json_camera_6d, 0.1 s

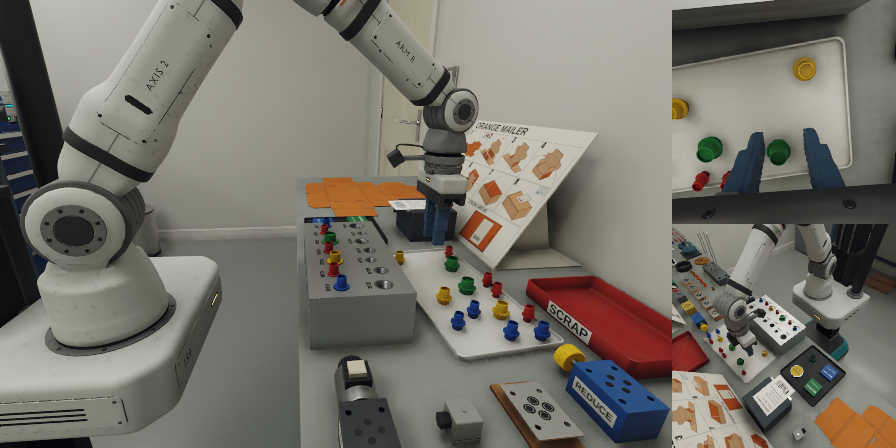R 186 20 645, -2 94 34, -12 -34 93, 34. Base. Camera 1114, 1 -94 -34
{"arm": {"position": [0.186, 0.020, 0.645], "rotation": [-0.993, 0.018, -0.120, -0.119, -0.340, 0.933], "gripper": 0.034}, "base": [0.000, 0.000, 0.000]}

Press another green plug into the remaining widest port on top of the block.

{"arm": {"position": [0.220, 0.038, 0.647], "rotation": [-0.993, 0.025, -0.118, -0.119, -0.339, 0.933], "gripper": 0.034}, "base": [0.000, 0.000, 0.000]}
